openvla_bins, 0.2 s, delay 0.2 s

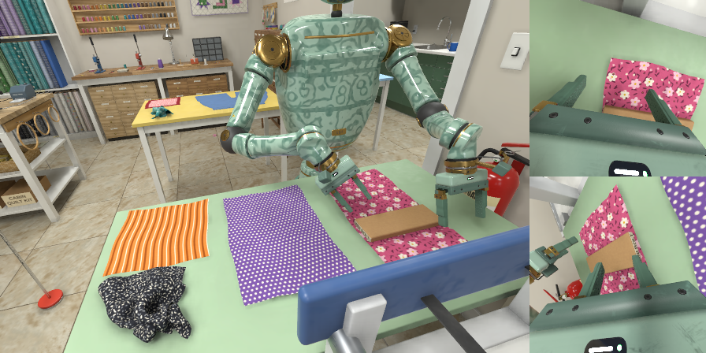R 256 69 718, 65 76 11, -75 60 28, 50. L 511 105 675, 14 98 15, -97 17 -18, 105. Base. Camera 1338, -5 -86 -51

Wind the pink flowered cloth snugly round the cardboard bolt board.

101 131 109 101 110 160 116 128 128 128 128 128 128 244 128 128 128
